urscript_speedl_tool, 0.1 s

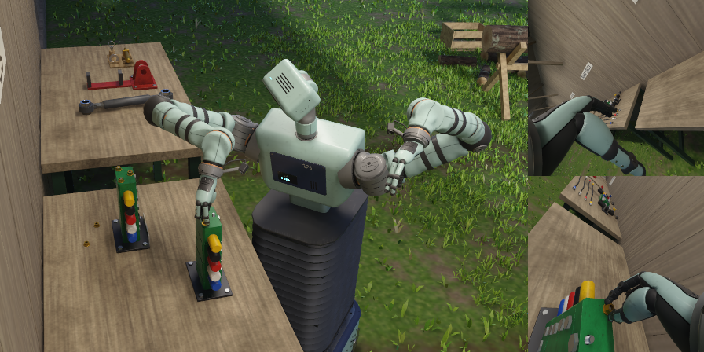R -116 924 1335, -3 100 0, -35 -1 -94, 0, tips 4 32 105, 22 46 105, 5 38 59. L 346 758 1261, -15 94 -30, 43 33 84, 81, tips 13 11 103, 20 -88 105, 5 -90 105. Base. Camera 1157, 2 51 86, 100 -4 0

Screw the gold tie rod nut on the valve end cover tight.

speedl(in_tool([0.000, 0.000, 0.000, 0.00, 0.00, 0.00]), a=5) # right
rq_move(255) # right
set_thumb([0.013, -0.011, 0.003]) # right
set_index([0.000, 0.000, 0.000]) # right
set_middle([0.000, 0.000, 0.000]) # right
speedl(in_tool([0.000, 0.000, 0.000, 0.00, 0.00, 0.00]), a=5) # left
rq_move(0) # left
set_thumb([0.000, 0.000, 0.000]) # left
set_index([0.000, 0.000, 0.000]) # left
set_middle([0.000, 0.000, 0.000]) # left
set_base([0.000, 0.000, 0.00])
